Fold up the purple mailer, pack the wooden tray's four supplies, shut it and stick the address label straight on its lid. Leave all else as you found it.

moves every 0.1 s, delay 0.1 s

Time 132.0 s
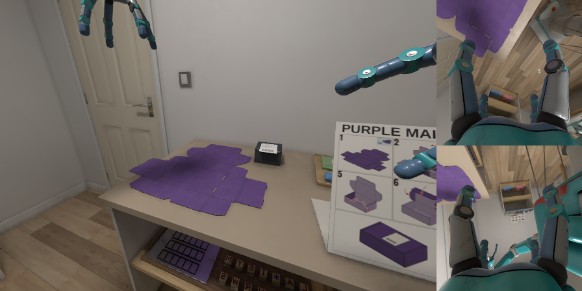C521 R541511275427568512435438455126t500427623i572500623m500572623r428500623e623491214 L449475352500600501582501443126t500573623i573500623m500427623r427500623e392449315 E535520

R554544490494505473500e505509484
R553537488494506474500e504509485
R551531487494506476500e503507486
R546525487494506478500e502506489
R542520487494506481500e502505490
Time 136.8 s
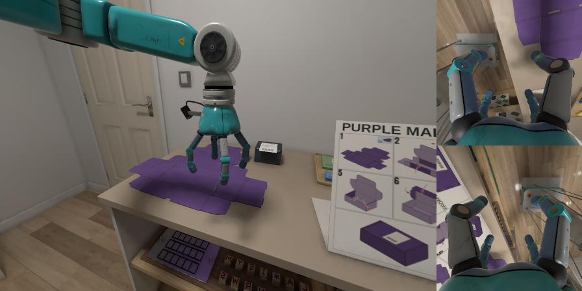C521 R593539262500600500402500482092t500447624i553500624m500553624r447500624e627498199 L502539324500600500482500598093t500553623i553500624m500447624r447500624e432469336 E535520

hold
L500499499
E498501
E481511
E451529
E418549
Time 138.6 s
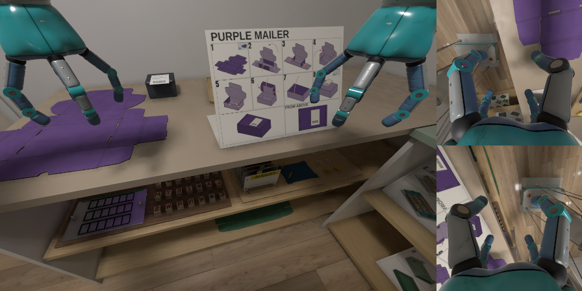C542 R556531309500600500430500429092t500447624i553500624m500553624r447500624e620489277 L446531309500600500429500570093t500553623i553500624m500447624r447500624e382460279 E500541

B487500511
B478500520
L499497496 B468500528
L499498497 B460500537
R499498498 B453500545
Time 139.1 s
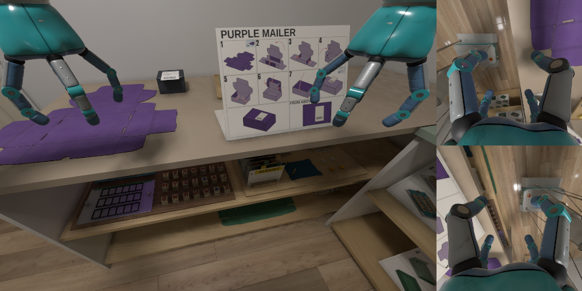C542 R556531309500600500430500429092t500447624i553500624m500553624r447500624e621489278 L446531308500600500429500570093t500553623i553500624m500447624r447500624e382460282 E500541

B445501553
B439501560
R500498498 L500498497 B435501569
R499498499500499500500 B432501576
B430501581
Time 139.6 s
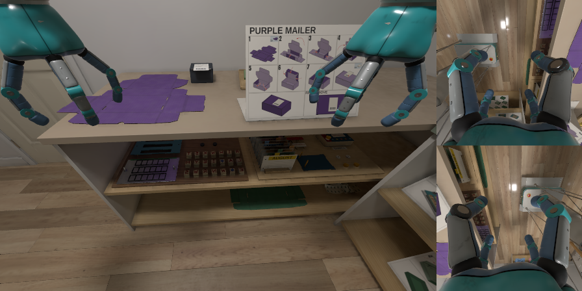C542 R556531310500600500430501429092t500447624i553500624m500553624r447500624e621489279 L446531309500600500429500570093t500553623i553500624m500447624r447500624e382460284 E500541

B429500585
L500498498 B431501583
B433502581
B437502581
B442503578
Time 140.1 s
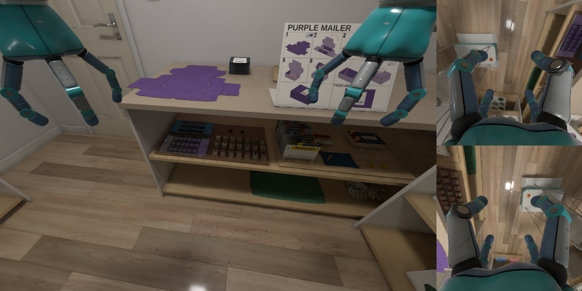C542 R556531310501600500430500428092t500447624i553500624m500553624r447500624e621489279 L446531308500600500429500570093t500553623i553500624m500447624r447500624e382460284 E500541

B448503573
B455504568
B463505561
R501500500 B473506553
R501500501 L501500502 B483506546
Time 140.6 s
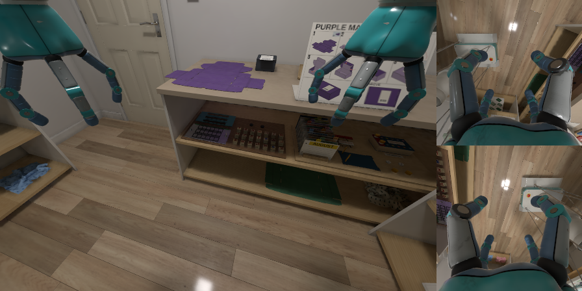C542 R556531310501600500430500428092t500447624i553500624m500553624r447500624e620489279 L446531308500600500429500570093t500553623i553500624m500447624r447500624e382460282 E500541

B493506537
B503507526
B515508523
L500499501 B527509523
B539508521
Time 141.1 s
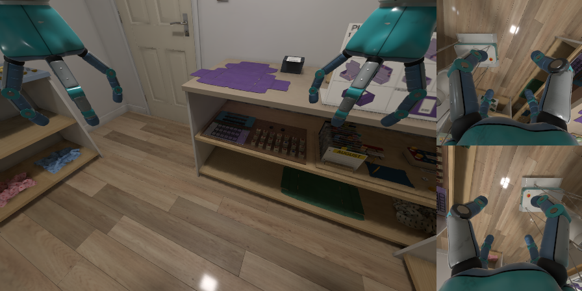C542 R556531310500600500430500428092t500447624i553500624m500553624r447500624e621489275 L446531309500600500429500570093t500553623i553500624m500447624r447500624e382461280 E500541

R501500501 B549508526
B557509535
B563509541
B566510546
R500499500 B570512548
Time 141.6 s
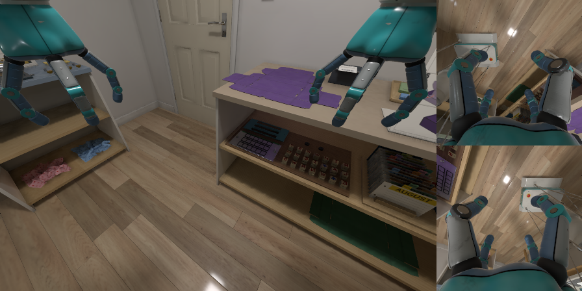C542 R556531309500600500430500428092t500447624i553500624m500553624r447500624e621489271 L446531309500600500429500570093t500553623i553500624m500447624r447500624e383460278 E500541

B569513545
B566513542
B562514537
B555515528
B545516520
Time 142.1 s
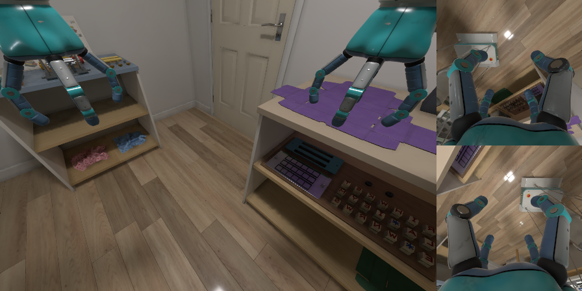C542 R556531309500600500430500428092t500447624i553500624m500553624r447500624e620489277 L446531308500600500429500570093t500553623i553500624m500447624r447500624e381460278 E500541

L500498498 B535517510
R501497496501501500500 L501497497 B524518498
L501497497
hold
hold
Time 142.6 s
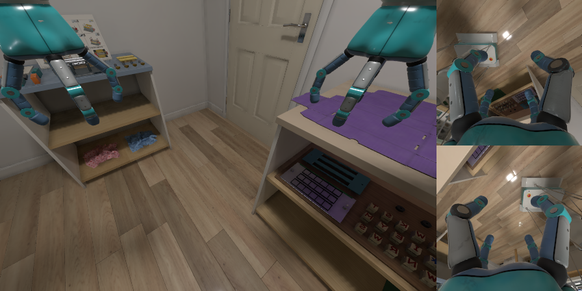C542 R556531309501600500429501429092t500447624i553500624m500553624r447500624e620489277 L446531309500600500429500571093t500553623i553500624m500447624r447500624e382460278 E500541

hold
R498499501
hold
hold
hold
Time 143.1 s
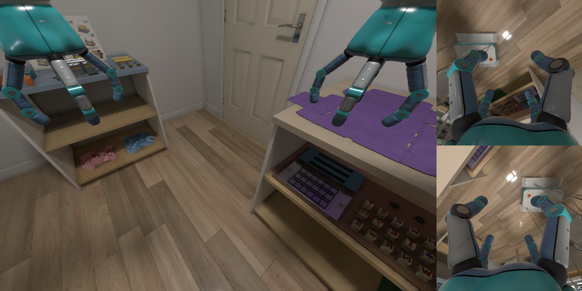C542 R556531309500600500430500429092t500447624i553500624m500553624r447500624e620489277 L446531309500600500429500570093t500553623i553500624m500447624r447500624e381460279 E500541

hold
hold
B500500500
B502500496
B505500488
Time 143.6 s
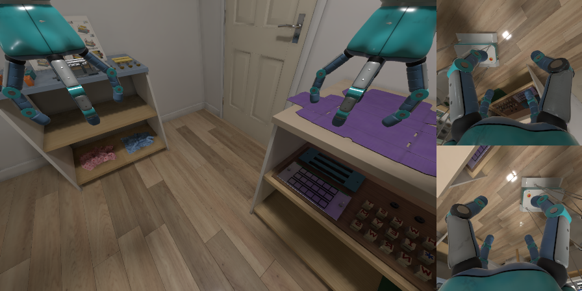C542 R556531309500600500430501429092t500447624i553500624m500553624r447500624e620489277 L446531309500600500429500570093t500553623i553500624m500447624r447500624e382460279 E500541

B510500476
R501499499 L501499500 B515499462
B519498449
B523496441
L501499500 B528494434
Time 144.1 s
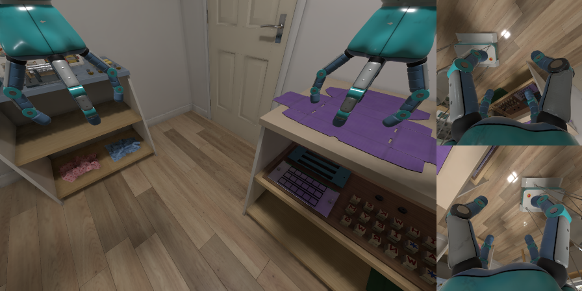C542 R556531309501600500430501429092t500447624i553500624m500553624r447500624e619489279 L446531309500600500429500570093t500553623i553500624m500447624r447500624e380461275 E500541

R501499500 B532492431
B535490431
B537489435
B538486442
B539484443
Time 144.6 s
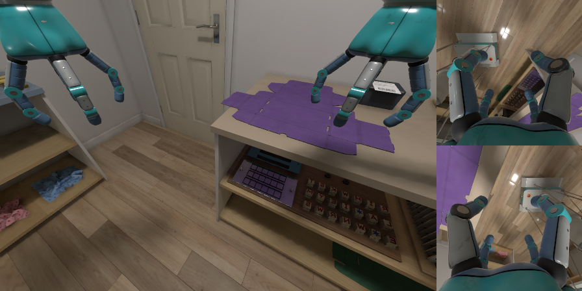C542 R557531309500600500430501429092t500447624i553500624m500553624r447500624e619489278 L447531309500600500429500570093t500553623i553500624m500447624r447500624e380461274 E500541

B538482442
B537480441
B536478445
B534476449
R500499500 B531474454
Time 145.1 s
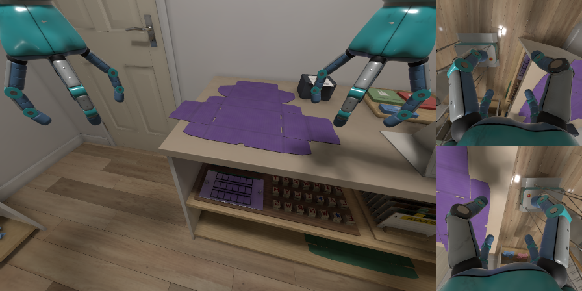C542 R557531309500600500430501429092t500447624i553500624m500553624r447500624e621489277 L447531309500600500429500570093t500553623i553500624m500447624r447500624e382461279 E500541

B528472459
B524470468
B519468477
B515467487
L500498498 B510465496
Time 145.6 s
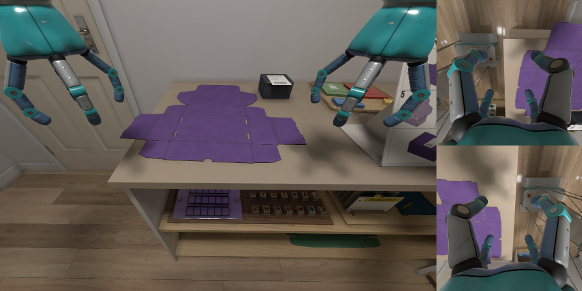C542 R557531309500600500430500429092t500447624i553500624m500553624r447500624e620489277 L447531309500600500429500570093t500553623i553500624m500447624r447500624e381460276 E500541

B505464505
R499498498 B502463514
L499498497 B508463514
B523464508
B538465514
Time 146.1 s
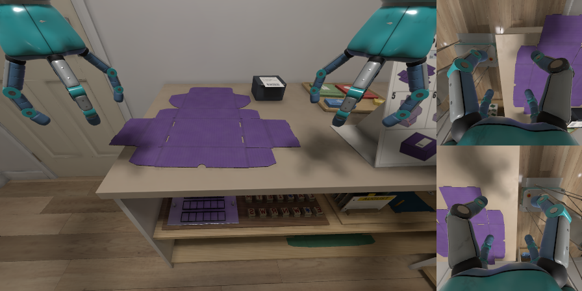C541 R556530310501600501430501429092t500447624i553500624m500553624r447500624e620489278 L446530309501600501429500570093t500553623i553500624m500447624r447500624e382461279 E500541

B544466520
B541467521
L499497495 B531468523
B516467524
hold
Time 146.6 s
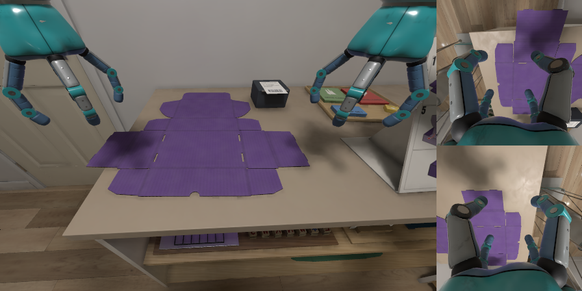C542 R556531309500600500430500429092t500447624i553500624m500553624r447500624e620489276 L446531308500600500429500570093t500553623i553500624m500447624r447500624e382460278 E500541

hold
hold
hold
hold
hold
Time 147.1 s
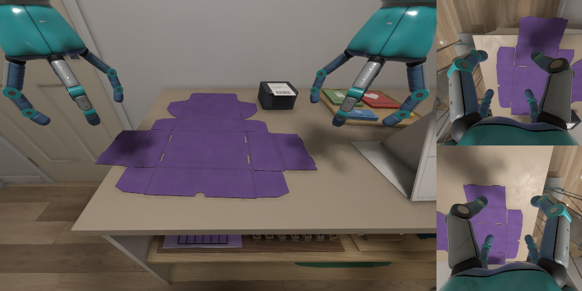C542 R556531309500600500430501429092t500447624i553500624m500553624r447500624e620489277 L446531309500600500429500570093t500553623i553500624m500447624r447500624e382460279 E500541

L500498499
hold
hold
R494507518505489499500t500501500 L497505517504506502500t500501501i501500500m500499500r499500500 B500500500
R489515537510478498500t500506500i494500500m500494500r506500500 L495511535508512504500t500501501
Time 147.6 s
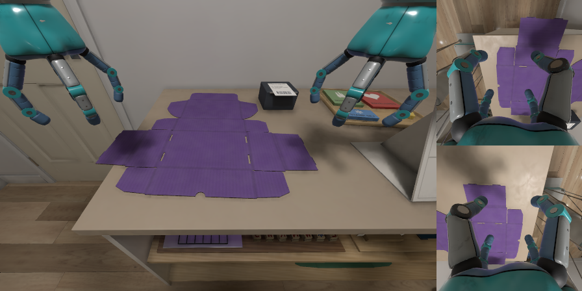C542 R555532312501600503434503425092t500447624i553500623m500553623r447500624e619489278 L446531312499600502431498573093t500553623i553500624m500447624r447500624e382461280 E500541

R487518546511473498500t500501500i499500500m500499500r501500500 L495515544510515504500t500501500
R487518545512473498500t500506500i492500500m500492500r508500500 L494514543511515504500
R488518543512473498500t500498500i501500500m500501500r499500500 L495513542511515505500
R488519544513473498500 L495513542511515505500
R490521544513473499500 L495515543511515504500
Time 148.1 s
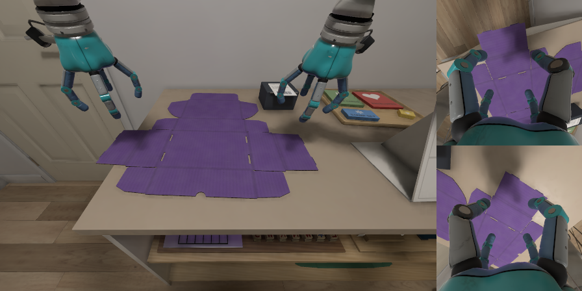C542 R549543337498597523477522405086t500450624i549500624m500549624r451500624e610492284 L444540336495597522454478586095t500554623i554500624m500446624r446500624e389467285 E500541

R491523543512473499500 L495516542511515504500e513509508
R494525542512473498500 L496517540511515505500
R496528541513473498500 L496519539511515505500
R499531539513473498500 L497523538510515504500
R500529536512475498500 L498525538510515504500
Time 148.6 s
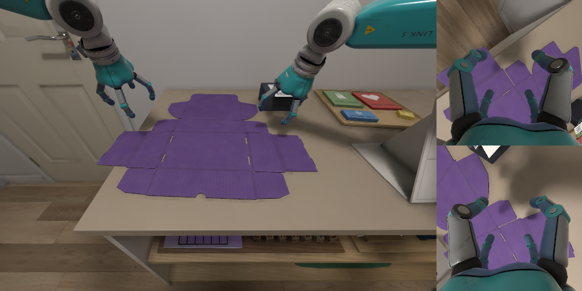C542 R545558360485591539525542413089t500449624i551500624m500551624r449500624e601497286 L442551358496591541482459589095t500554623i554500624m500446624r446500624e396475288 E500541

R500518521507484499500 L499526536511514504500
R500506507503494500500 L499526532511514504500
L499516519507509502500
hold
L500498500501500500500
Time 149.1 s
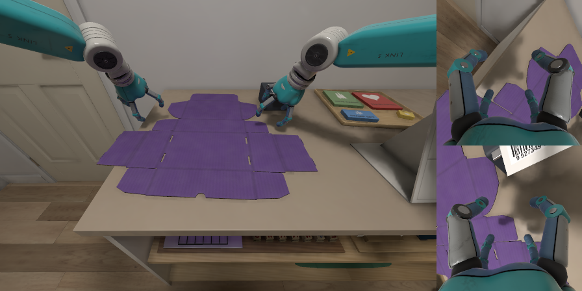C542 R545563366480588542537547420089t500449624i551500624m500551624r449500624e598499286 L441562372500585553500447585095t500554623i554500624m500446624r446500624e403484290 E500541

L501498499
hold
hold
hold
L499498498
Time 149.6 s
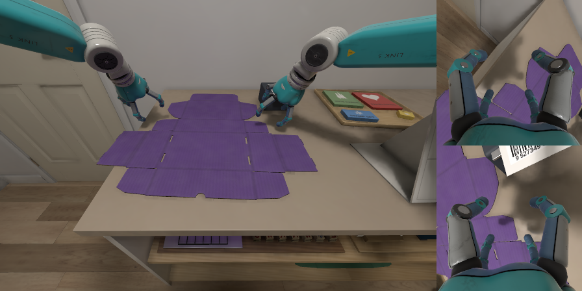C542 R545563366480588543537547420089t500449624i551500624m500551624r449500624e598499286 L441562372500585553500447585095t500554623i554500624m500446624r446500624e403484290 E500541

L499497498
L499497498
hold
hold
hold
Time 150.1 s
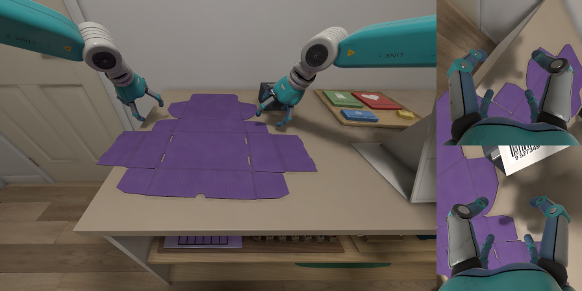C542 R545563366480588543537547420089t500449624i551500624m500551624r449500624e598499286 L441561372500585553500447585095t500554623i554500624m500446624r446500624e403484290 E500541

R498504499501500500500t500499500i502500500m500502500r498500500 L501505498
R497509498502499501500 L502511497
R496511497502499501500 L502514497
R497509498502500501500 L502511497
R495505496 L504507494
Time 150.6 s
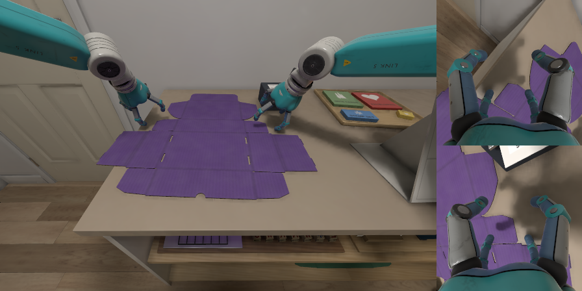C542 R544567366479587544537549421091t500448624i552500624m500552624r448500624e597502286 L442566371500585553500447585095t500554623i554500624m500446624r446500624e404487290 E500541

R493501493 L506501492
R492501491 L508499492
R492501490m500503500 L507499491499500500500
R495502487495500498500m500504500 L505501487494500500500
R499504483490500496500m500506500 L504502483489500500500m500498500
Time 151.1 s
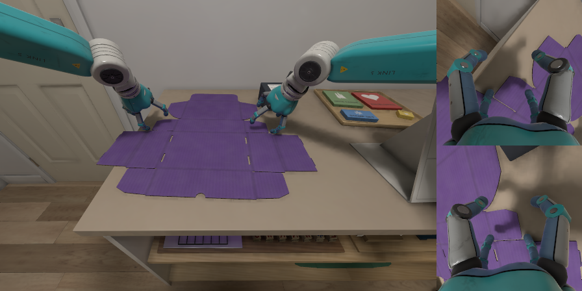C542 R541568362480588543538547420087t500448624i552500624m500549623r448500624e597503285 L445568366500587550500450587094t500554623i554500624m500447624r446500624e404487290 E500541

R500504481489500495500 L503503480488500500500e500494503
R501504479491500496500m500508499 L504503478490500500500m500497499
R502502477495500498500m500509499 L503502477492499500500
R502501476498500499500m500510499 L503501477495499499500m500495499
R503501476 L503500477497500499500m500495500
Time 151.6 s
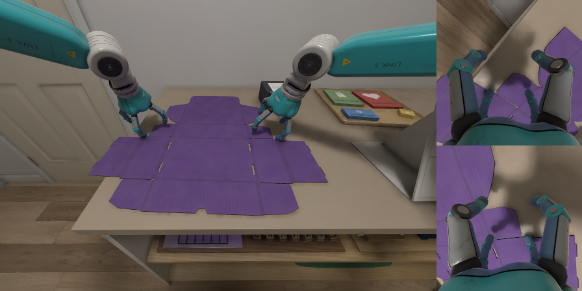C542 R541568352485594531540535415090t500448624i552500624m500551623r448500624e598501285 L447569356500593536500464593093t500554623i554500624m500448623r446500624e403484290 E500541

R503501476m500508500 L503500476
R503501477 L503500476m500496500
R503501477 L503500475
R503501476 L503500475
R503501476 L503500476m500495500
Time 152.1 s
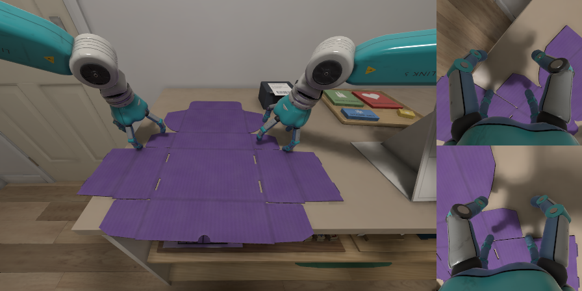C542 R543568341486594531540534415092t500448624i552500624m500553623r448500624e606502282 L448569343500594534500466594094t500554623i554500624m500447623r446500624e397483288 E500541

R503501476 L503500476
R503501476 L503500475e494498497
R503501476 L503500475m500495499
R503501476 L504500476
R503501476m500505500 L503501476
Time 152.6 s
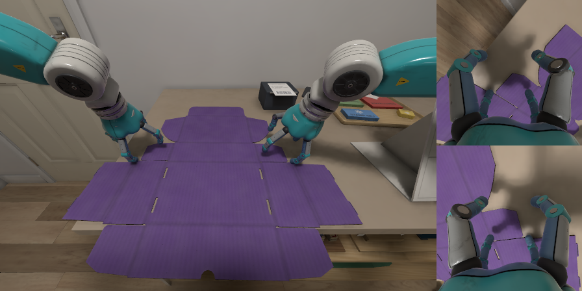C542 R545568328486594531540534415093t500448624i552500624m500554623r448500624e614503276 L450569329500594534500466594095t500554623i554500624m500446623r446500624e392482285 E500541

R502501476 L503500476
R502501477 L503500476
R503500478 L503499478
R503496486m500504499e508496495 L501495487m500495500
R503490496t500504500i497500500m500499500r503500500 L499490497t500495500i497500500m500503501r503500500
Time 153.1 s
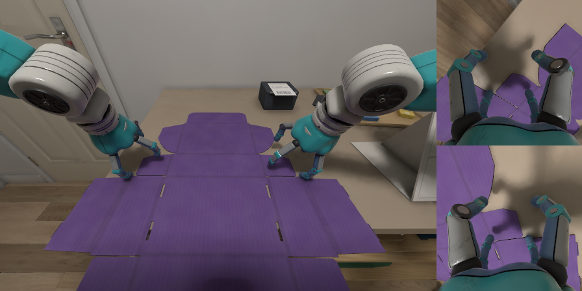C542 R546568318486594531541534415093t500448624i552500624m500555623r448500624e618504272 L451569319501594534500466594096t500554623i554500624m500445623r446500624e389483283 E500541

R502483502t500511500i489500500m500489500r511500500 L498483503t500488500i489500500m500513501r511500500
R502478502m500488500 L499477502m500513500
R501472501t500508500i489500500m500488500r511500500 L499472500t500492500i489500500m500511500r511500500e497481501
R500470500i488500500m500488500r512500500 L500471500t500496500i488500500m500512500r512500500
R500480499t500506499i495500499m500488500r505500499 L500480500t500497500i490500500m500512500r510500500
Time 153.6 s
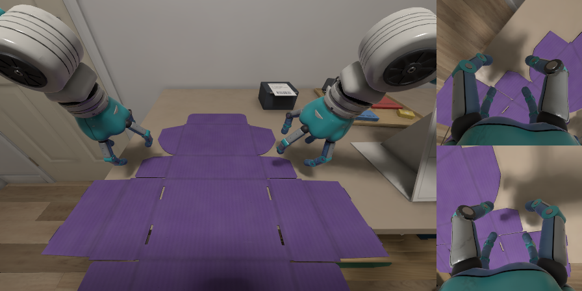C542 R547558319486594531540534415072t500459624i541500624m500544623r459500624e620498273 L450558319500594535500465594073t500542623i542500624m500456623r458500624e387477283 E500541

Ri494500500m500495500r506500500 Lt500496500i494500500m500505500r506500500
Rt500505500m500495500 Lt500495500i496500500m500505500r504500500
Rt500503500i494500499m500495499r506500499 Lt500495500
Rt500514496i479500493m500478493r521500493 Lt500495500
Rt500505499i493500499m500494499r507500499 Lt500493498i490500497m500510497r510500497
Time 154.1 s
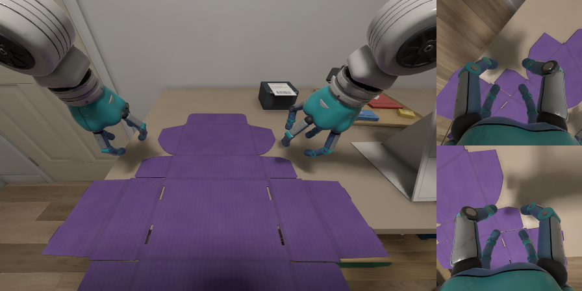C542 R547555319486594531540534415054t500466623i532500623m500533623r468500623e621496274 L450555319500594534500466594057t500536623i534500624m500466623r467500624e386474282 E500541

Rt500499500i504500501m500503501r496500501 Lt500498500i500500499m500501500r500500499 B496500500
Rt500494502i511500503m500510503r489500503 Lm500499500 B483500500
B468500500
Li502500501 B459500498
Lr499500501 B457500498
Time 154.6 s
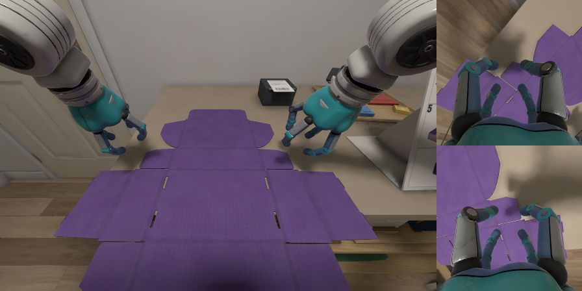C542 R547555318486594531540534415051t500467623i532500623m500532623r468500623e621496276 L450555319500594534500466594052t500533623i532500623m500468623r468500623e386474284 E500541

B462500498
B476500498
R500499502
hold
hold
